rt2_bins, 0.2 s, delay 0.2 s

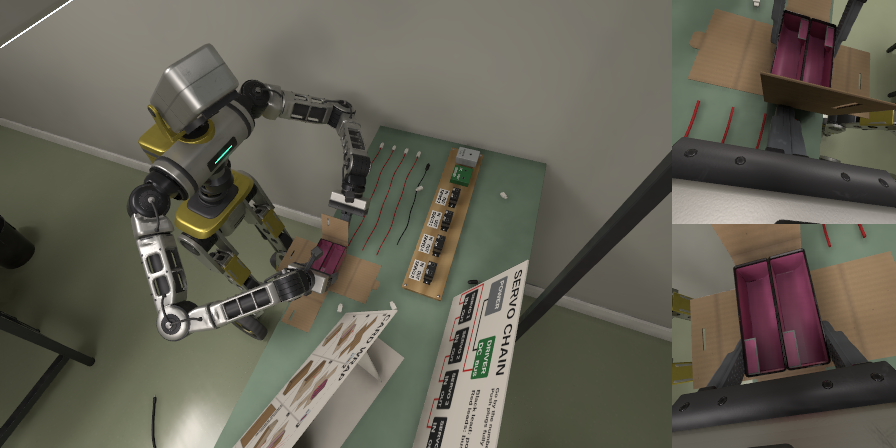R 437 -82 22, -6 63 -77, 99 10 1, 83. L 440 48 49, 6 -67 -74, -100 -10 1, 0. Base. Camera 788 -470 1015, -33 46 -83, 87 49 -7

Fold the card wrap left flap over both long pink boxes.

0 128 128 128 128 128 128 73 128 122 131 128 128 128 255 128 128 128
